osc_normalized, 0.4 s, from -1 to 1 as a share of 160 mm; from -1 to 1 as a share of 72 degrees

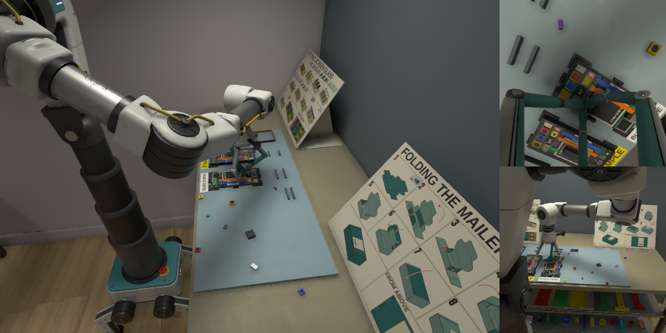R 471 -13 2, 0 0 -100, -100 -2 0, 0, tips 0 -4 167, 6 4 168, -5 3 168. Base. Camera 432 -774 633, 6 79 -61, 99 -11 -4

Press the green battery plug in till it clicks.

[-0.004, -0.002, -0.072, 0.000, 0.000, 0.000, 0.91, 0.000, 0.081, -0.057, -0.085, -0.052, -0.068, 0.085, -0.053, -0.068, 0.000, 0.000, 0.000]
